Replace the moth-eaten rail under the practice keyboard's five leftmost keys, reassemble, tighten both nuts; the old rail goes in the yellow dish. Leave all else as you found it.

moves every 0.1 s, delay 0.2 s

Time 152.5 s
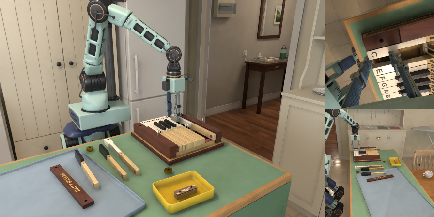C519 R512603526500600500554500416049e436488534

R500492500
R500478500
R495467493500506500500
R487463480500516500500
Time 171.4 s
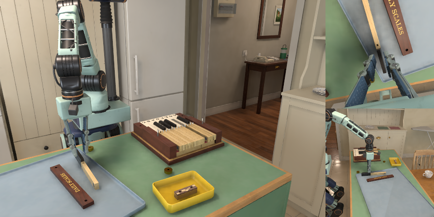C519 R428601444500600500416500445023e409491520

R501511500
R500506500
hold
hold
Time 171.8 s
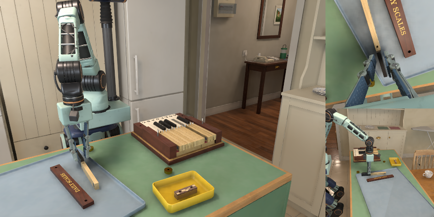C519 R428607444500600500416500446023e409492518

R500500500500500500476
hold
hold
hold
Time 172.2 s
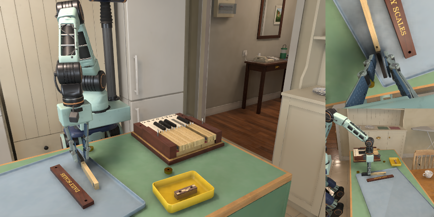C519 R428607444500600500416500446020e409492518

hold
hold
hold
hold
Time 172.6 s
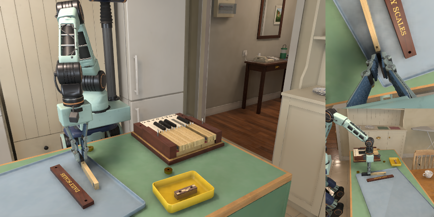C519 R428607444500600500416500446010e409492518

R501484500
R502467501
R510453506
R520451513
R534457521
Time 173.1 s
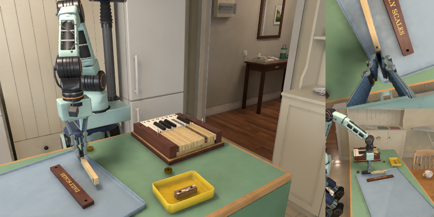C519 R428600444500600500416500446010e409491521

R544468529
R552480534
R556488536
R559494537501500499500
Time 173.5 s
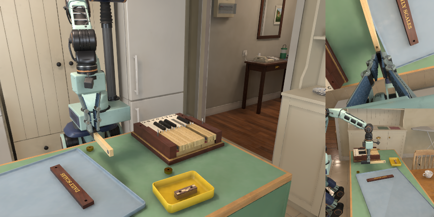C519 R442582453500600500416500446010e414485533

R560498539
R559500538
R558500537
R559500538
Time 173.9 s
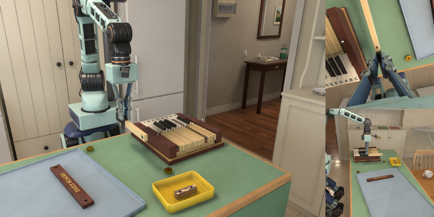C519 R467579470500600500416500446010e419483539

R560500538e515504492
R560501538
R559503537
R553510534500500498500
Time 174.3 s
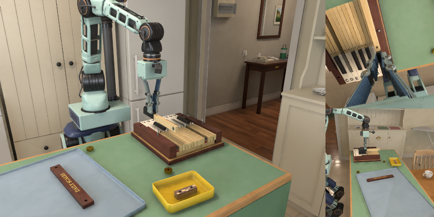C519 R493579486500600501416500446010e426485538

R545517529
R529522518
R513522508
R503515502
